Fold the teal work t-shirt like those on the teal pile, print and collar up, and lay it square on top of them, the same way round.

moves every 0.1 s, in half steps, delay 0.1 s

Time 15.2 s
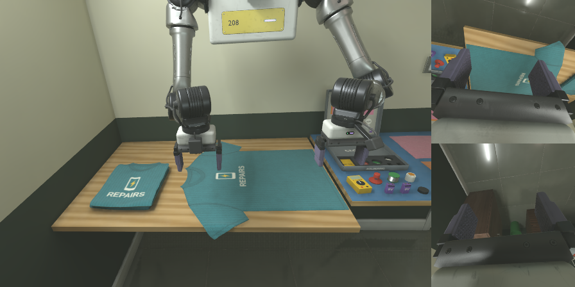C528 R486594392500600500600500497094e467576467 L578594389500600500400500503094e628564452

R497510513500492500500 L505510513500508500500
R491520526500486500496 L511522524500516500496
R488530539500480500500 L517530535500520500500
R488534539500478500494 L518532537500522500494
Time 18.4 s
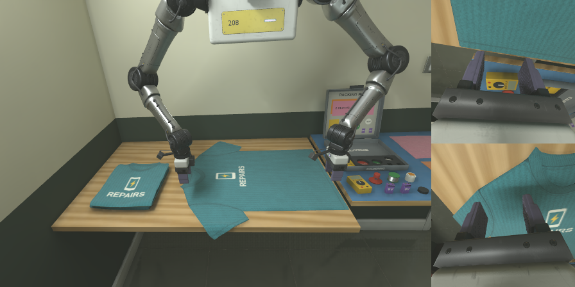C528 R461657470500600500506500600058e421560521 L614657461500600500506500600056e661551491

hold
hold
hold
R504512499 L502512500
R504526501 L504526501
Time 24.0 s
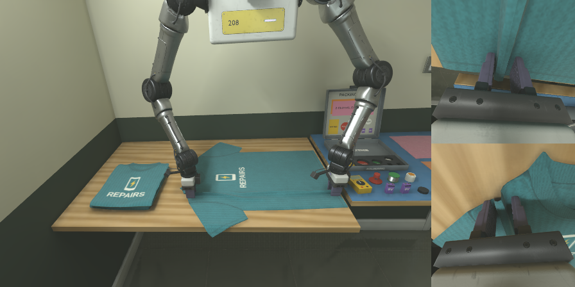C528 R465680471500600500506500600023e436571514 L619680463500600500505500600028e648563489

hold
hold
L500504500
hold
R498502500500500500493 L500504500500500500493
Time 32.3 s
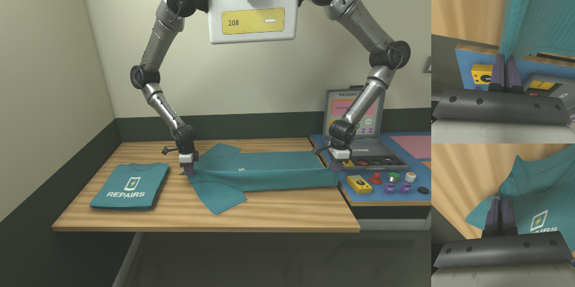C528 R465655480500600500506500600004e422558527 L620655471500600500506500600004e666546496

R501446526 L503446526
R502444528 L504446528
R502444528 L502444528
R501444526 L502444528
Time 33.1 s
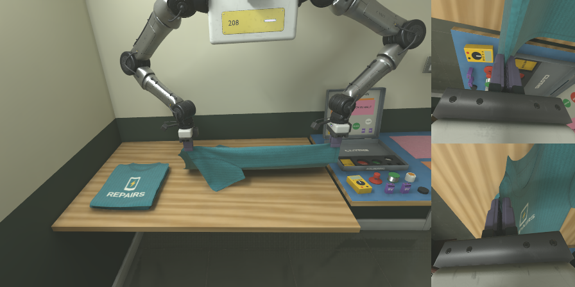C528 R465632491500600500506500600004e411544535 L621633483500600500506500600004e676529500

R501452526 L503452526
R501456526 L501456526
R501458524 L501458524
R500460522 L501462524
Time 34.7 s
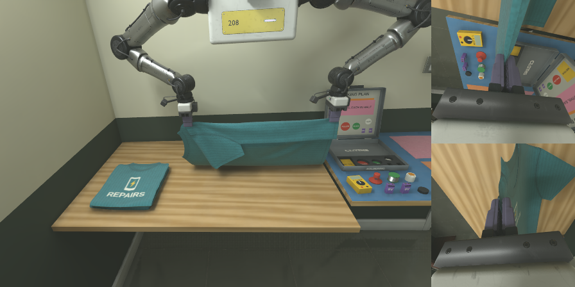C528 R466610504500600500506500600004e403528542 L622611495500600500506500600004e683511499

hold
hold
hold
hold
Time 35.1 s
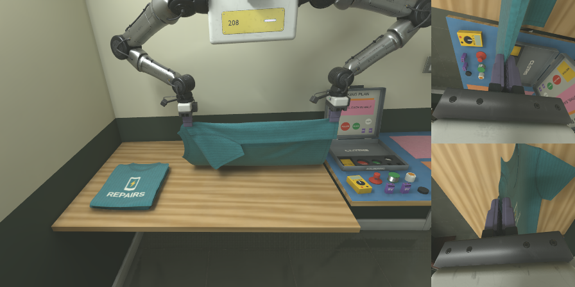C528 R466610504500600500506500600004e403528542 L622611495500600500506500600004e683511499

hold
hold
hold
hold
R499506496 L501506496
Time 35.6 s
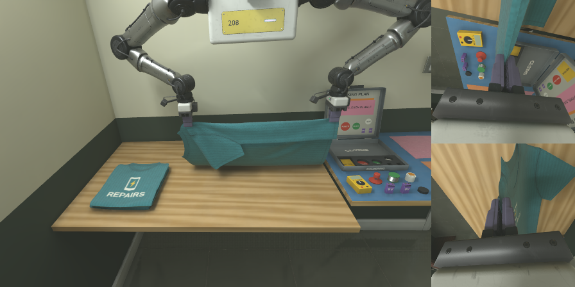C528 R466610504500600500506500600004e403528542 L622611495500600500506500600004e683511499

R498514492502498500500 L500514492502500500500
R498520488504498499500 L502518489504500501500
R495520487504500499500 L502520487504500501500
R497522486504502501500 L501522485504500499500
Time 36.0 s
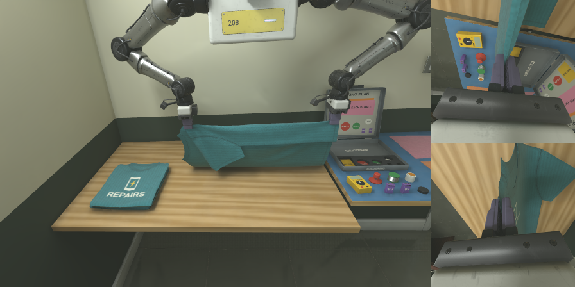C528 R466613502500600502505498600004e404530540 L622613493500600502506498600004e683513499

R497526484504500501500 L501526484506500499500
R496528482506500501500 L500526482506500499500
R496528480506500499500 L500528480506500501500
R498528478506500499500 L500530480506500499500
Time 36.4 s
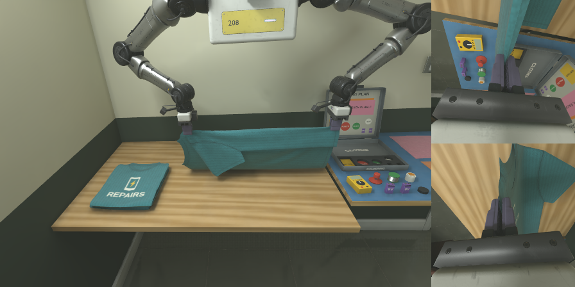C528 R465619499500600506506494600004e405535538 L622619490500600506506494600004e681517499

R499530476506500499500 L500530478506500499500
R499532474506500501500 L499532474506500499500
R499534474506500501500 L498534472508500500500
R498534472508500500500 L498534472508500500500
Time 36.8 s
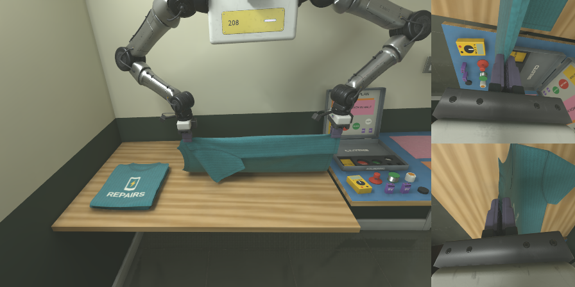C528 R465625494501599510506490599004e408540535 L622626485500600510506490599004e679523498

R498536470508500500500 L500534469508500498500
R497536466508500498500 L500536467508500498500
R497538466508500498500 L499538465508500500500
R497538464508500500500 L497538464508500500500
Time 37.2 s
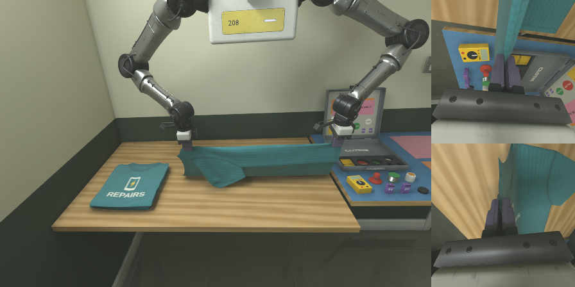C528 R465633487501599516506484599004e411547530 L621633479501599516506484599004e676530496

R499538464508500500500 L499538464508500498500
R498538462508500500500 L498538462508500498500
R496538462508500500500 L498540462508500498500
R496538460508500500500 L498540460508500498500
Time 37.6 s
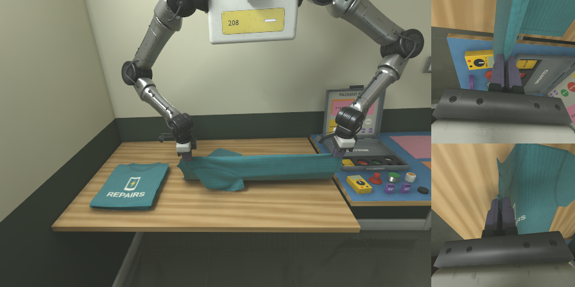C528 R464641480501598521506479598004e415554523 L621641471501598521505479598004e671538492

R498540462508500498500 L498540462508500500500
R498540460508500498500 L498538462508500500500
R498538462508500500500e530530465 L498538462508500498500
R496538460508500500500e532530465 L498538460508500498500
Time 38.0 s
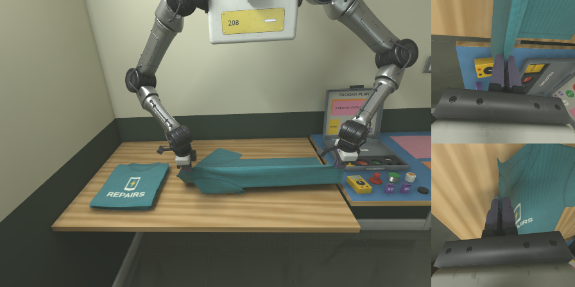C528 R464649472502596527505473596004e420561515 L620649463501596527505473596004e665546488

R496538462508500500500 L498538460508500498500
R498538460508500500500 L498538462508500498500
R498536462508500500500 L498536462508500498500
R496534462508500500500 L498534462508500500500
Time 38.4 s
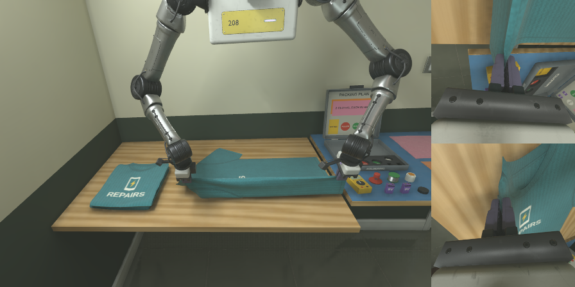C528 R463657464502595533506467594004e426567507 L620657455502595532505468594004e658553482

R498534462508500498500 L498534462508500500500
R498534462506498501500 L498534462508500498500
R499532464506498501500 L499532464506500499500
R497530464506500501500 L499530465506500499500
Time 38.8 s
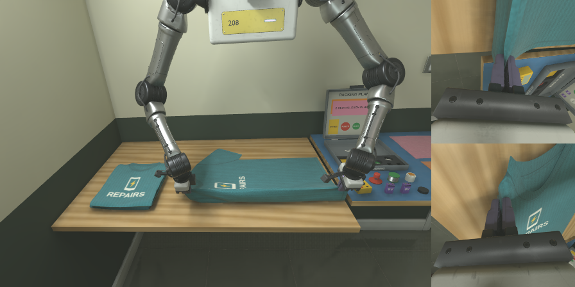C528 R463665456502593538505462593004e433571498 L619665447502593538505462592004e649559475

R497528464 L499528465
R497526466504500499500 L497526464504502499500
R500524467 L498524468
R498522470 L500522469502500500500
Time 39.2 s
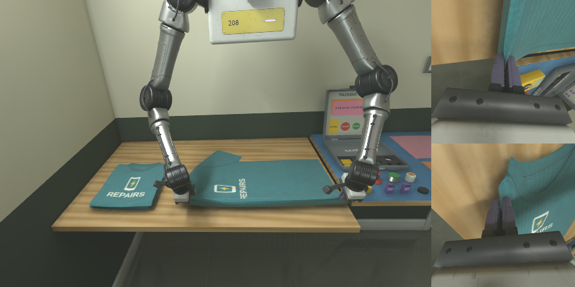C528 R462670449502591541505459591004e439573488 L619670440502591541506459591004e640564469

R498520472502500502500 L500522471
R497518474 L498520472
R498516472 L497518474
R499516476 L499514474
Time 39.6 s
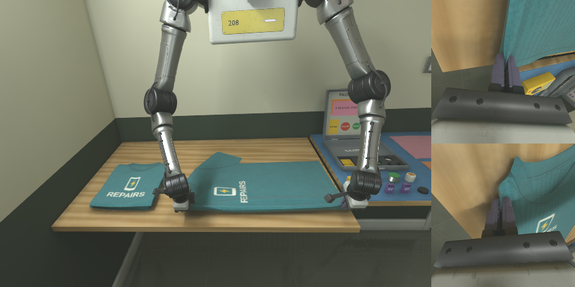C528 R462675443502591542505458591004e445574480 L619675434502591541505459591004e632567463

R502514477 L498512478
R500510480 L498510478
R499508484 L499510484
R500504490 L500506490
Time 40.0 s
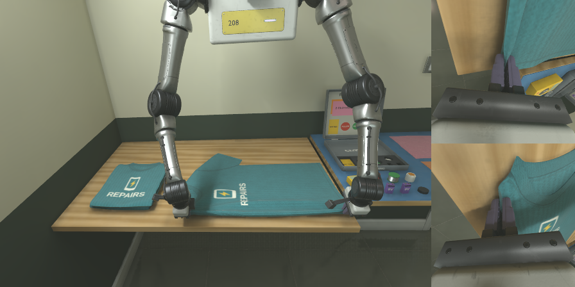C528 R462677439502591542505458591004e450574473 L618677430502591541505459591004e624568458

L499502496
R500500500
hold
hold
R500500500500500500510 L500500500502500500510
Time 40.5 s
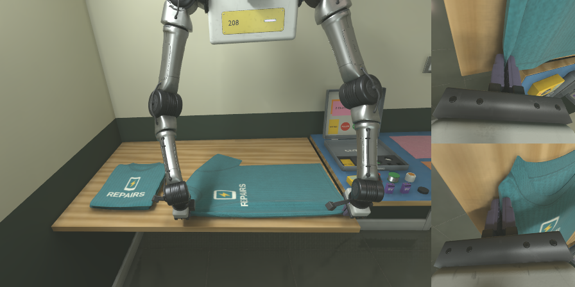C528 R462678438502591542505458591004e451574471 L618678429502591541505459591004e621568456

R500498500500500500506 L500498500502500500506
R500496500500500500516 L498496498500500500516
R500494500 L500494500
R502494500500500500516 L500494502500500500519
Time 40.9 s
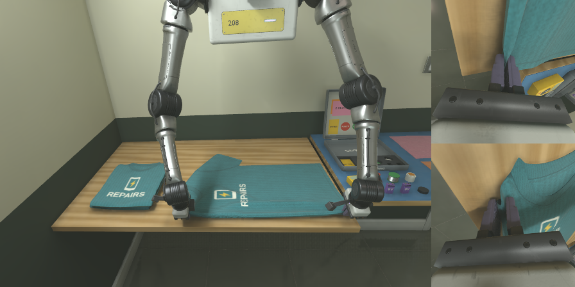C528 R462677438502591542505458591010e451574472 L618678429502591542505458591007e621568456

R502494498 L500492500
R502492498500500500519 L500492498500500500518
R499488496 L501488494
R499480494498500498504 L499480494498500500504
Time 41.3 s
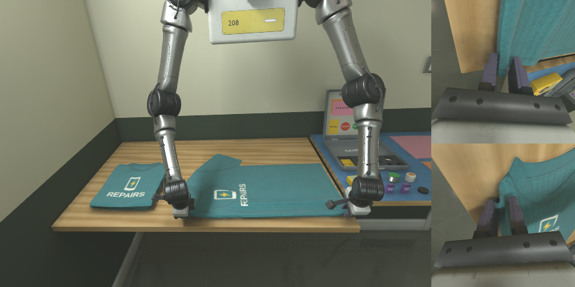C528 R462676437502591542505458591026e450574473 L618676429502591542505458591026e624568457

R498470492494500499500 L498470492494500501500
R501462494490500500505 L501462494490500500504
R500454498486500501500 L502454498484500501500
R500448502482500502500 L501448504482500502500
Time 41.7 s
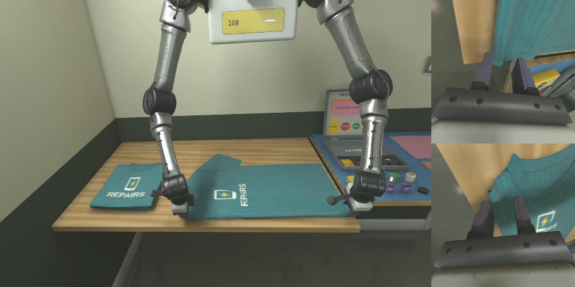C528 R462670436502593538505462592035e444573478 L618670427502593538505462592034e633565460

R501464506488500500500 L499464506488500500500
L498486502
R500498498
L500500498500500502500
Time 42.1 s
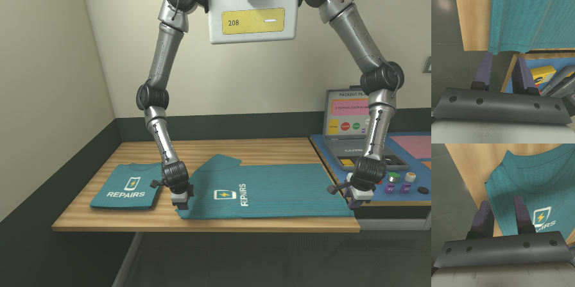C528 R462663437501595530505470595035e437572485 L618663428502595530505470595034e643561466

hold
hold
R502500518496500501500 L502498518498500500500e516492509
R502498538494500501503 L502498538494500499504
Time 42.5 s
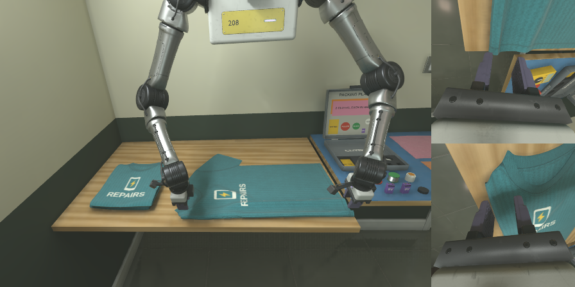C528 R462663436502595530505470595035e437572485 L618663428502595530506470595034e643561465

R502498561494500499500 L504496560494500499500
R501496565492500500506 L501496565492500502507
R502494569492500500500 L500494569490500502500
R503492577490500500503 L502494579490500500504
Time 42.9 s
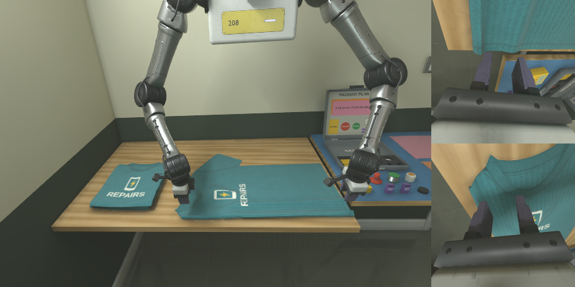C528 R463662446501597525505475597041e432571495 L618662438501597525506475597039e650559472

R503492587490500500500 L503494587490500500500
R502492591490500500503 L502492589490500502503
R502494591488500500500 L502492591488500502500
R503492593488500500503 L503492593488500500503
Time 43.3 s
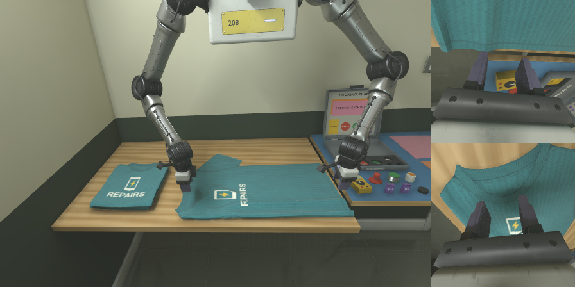C528 R463661463501598518505482598047e426566510 L619661455501598518506482598046e657554484

R503492593488500500500e487470578 L503492593488500500500
R504492591490500500503 L502492591490500500503
R505492587490500500500 L503492585490498500500
R502492581490500502500 L502492581490500502500
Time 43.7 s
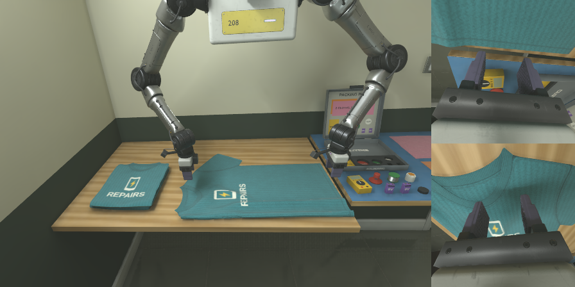C528 R464659482501600510505490599053e423560525 L619659474501600510506490599052e663550496

R501494573490500502500 L501494575490500502500
R503494567492500500504 L501494567492500500504
R502494559492500500500 L502494559492500500500
R501496547 L499496547494500501500
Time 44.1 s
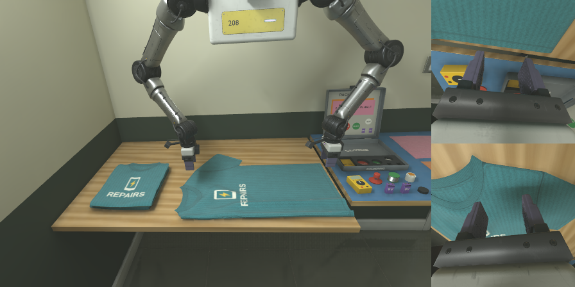C528 R465657498500600503505497600057e422554537 L620658489500600503506497600056e665546507

R501498526496500501500 L502498528
R502500508
hold
hold
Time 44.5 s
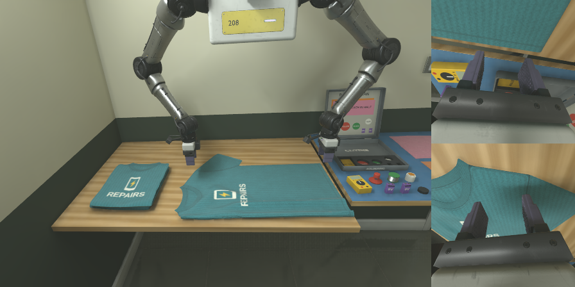C528 R465657505500600500505500600057e423551542 L620657496500600500506500600056e665544511

R500512498 L500512502
R500526498 L500526500
R501538496 L500538498
R501544496 L500544498
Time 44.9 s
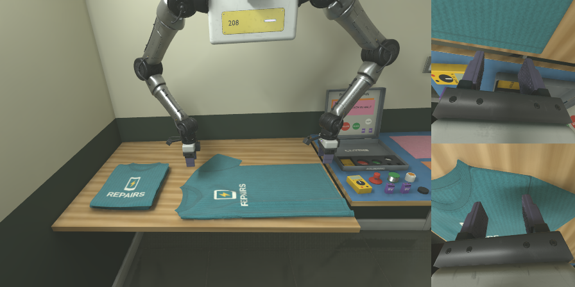C528 R465659504500600500505500600057e424553541 L620659496500600501506499600056e664546511

R501548494500498500500 L500548500
R501550494 L500550500500498500500
R501550494 L502550500
R503548493 L500548498
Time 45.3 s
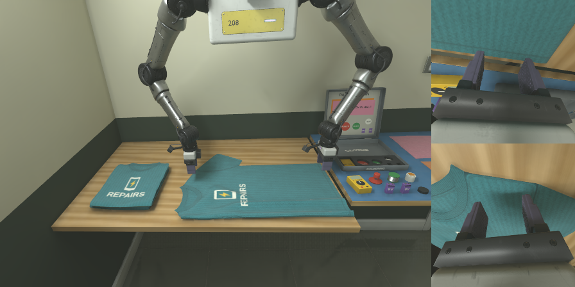C528 R465669503500600500504500600057e429558537 L620669496500600501505499600056e658552511

R502540498 L500540500
R502532498 L500532500
R500522498 L502524500
R500516498 L500518500
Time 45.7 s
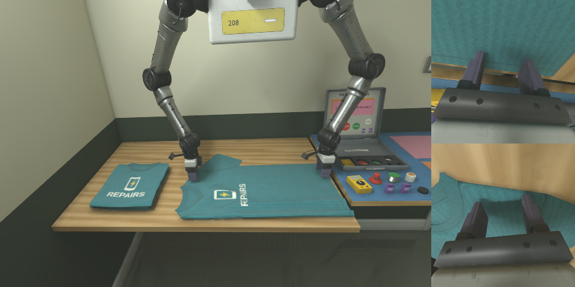C528 R465678502500600500504500600057e434563534 L620678496500600501505499600056e652558510

R500512500 L500512500
R500510500 L500508500
L500506500
hold
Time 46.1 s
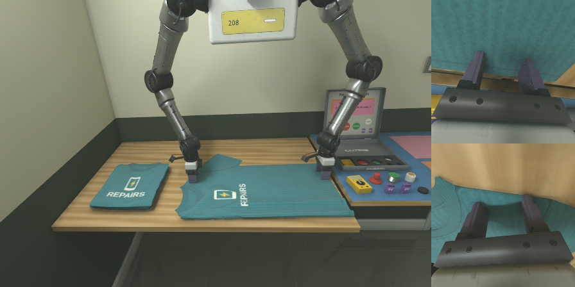C528 R465681502500600500505500600057e435565532 L620680496500600500505500600056e650560509

R500504500500500500497
R500502500500500500490
R500502500500500500490
R500504500500500500490
R498502500500500500508
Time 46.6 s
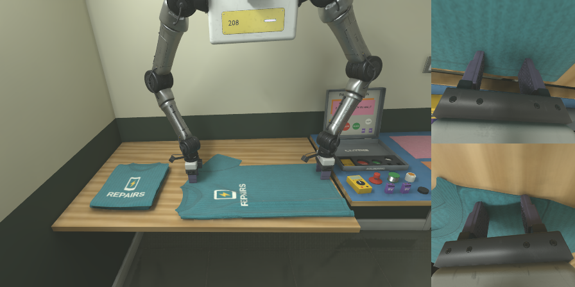C528 R466681502500600500505500600048e435565532 L620680496500600500505500600056e650560509

hold
hold
hold
R498504500500500502496 L500504500500500500495
hold
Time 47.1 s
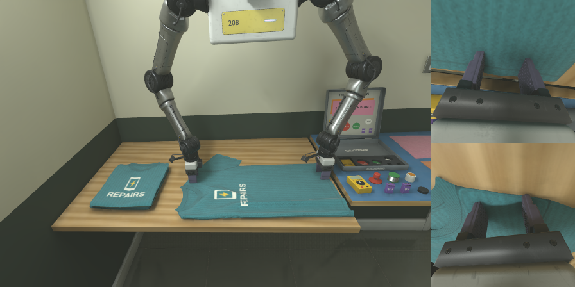C528 R466681502500600500504500600056e435564532 L620680496500600500505500600056e650560509

hold
hold
hold
hold
R498502500502500500495 L500506500500498500496
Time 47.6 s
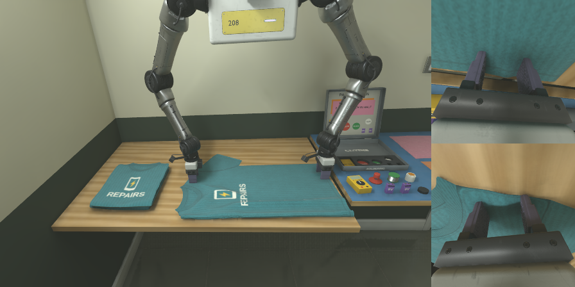C528 R466681502500600500504500600052e435565532 L620680496500600500505500600051e650560509

R498502498 L500506498
R499504496500500500496 L499504496500500500496
R499504496
R499502496500500500497 L499506496500500500496
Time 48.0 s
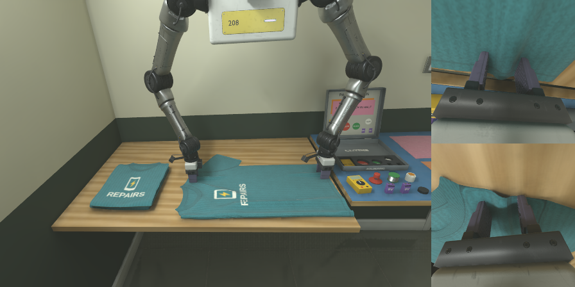C528 R466681502500600500504500600043e435565532 L620680495500600500504500600044e650560509

R499504494 L498506492
R499504494500500502495 L500504492500500500496
R498502492 L500506490
R499502494500500500496 L501506494500500500496
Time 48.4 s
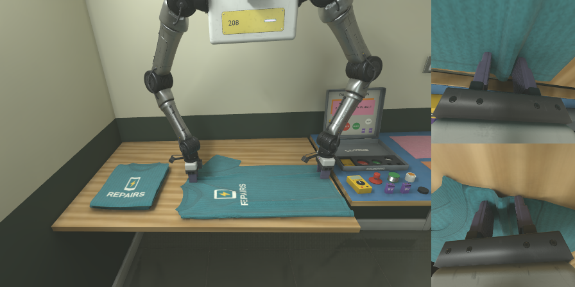C528 R466681501500600500504500600035e435565531 L620680494500600500504500600036e650560509

R498504492 L498504492
R497504495500500500497 L499504494500500500496
R498502492 L500506492
R499504494500500502495 L501506494500500500496
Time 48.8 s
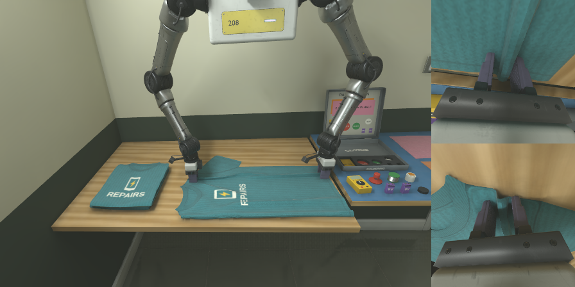C528 R466681500500600500505500600028e435565531 L620680493500600500504500600028e650560508

R498504492 L500504492
R499502494500500500497 L499506494500500500496
R498504492 L498506492
R498504492500500500495 L498504492500500500495
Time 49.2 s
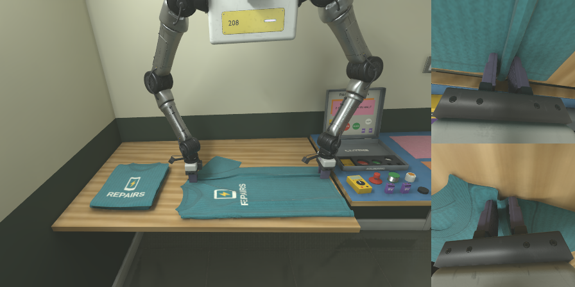C528 R465680499500600500505500600020e435565530 L620681493500600500504500600020e650560507

L500506490
R499504494500498500496 L500506492500500500496
R498504492 L500504492
R498504492500500500497 L499506494498500500497
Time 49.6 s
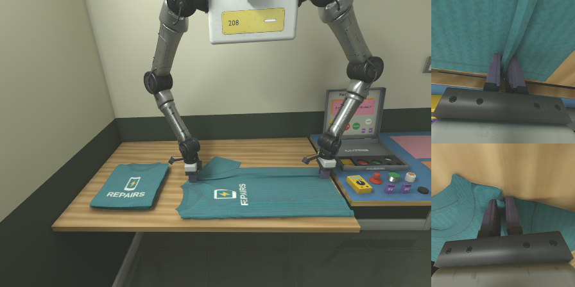C528 R465681498500600500504500600012e435565530 L620680492500600501504499600012e650560507

R498504490 L500506492
R496504493500500502497 L498504492500500502497
R498504490 L500504490
R498504492 L500506492500500500500
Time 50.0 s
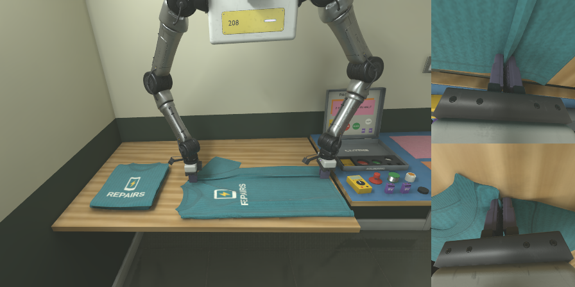C528 R465681497500600501504499600005e435566529 L620680491500600500504500600004e650560506

hold
hold
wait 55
R496492493 L500494490
R496482489 L502482487
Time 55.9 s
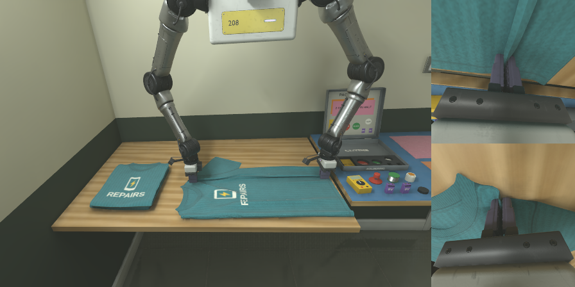C528 R465681497500600501504499600005e435566528 L620680490500600501504499600004e650560506

R495474487 L503474485
R498470488 L504472489
R497468486 L501468485
R496466480 L500466482
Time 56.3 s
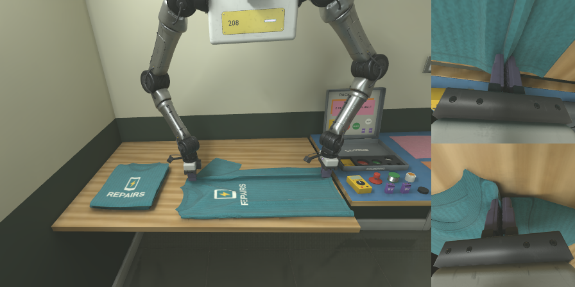C528 R465676494500600501504499600004e431564529 L620676488500600500504500600004e654557505

R500464480e483486506 L502462479
R498460478e483486506 L504462479
R497458476 L501460475
R496458470 L498458472
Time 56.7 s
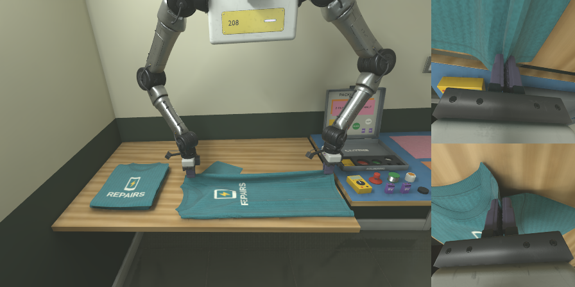C528 R464668490500600501504499600004e427561530 L620668484500600500504500600004e659553503

R497458466 L499456465
R499456464 L501454463
R498454462 L500454461
R498452460 L500454459
